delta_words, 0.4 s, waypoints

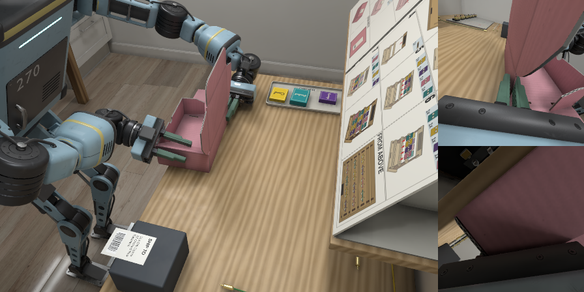R -108 626 649, 94 24 -23, 31 -37 88, 35. L 0 644 812, -36 20 -91, -93 0 37, 6. Base. Camera 682, -2 69 73, 100 3 0

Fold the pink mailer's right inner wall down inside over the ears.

R right 2 down 6 away 3 tipnear 11 ccw 4 tipleft 13 close 2 L left 4 near 3 cw 1 close 6 B500500500
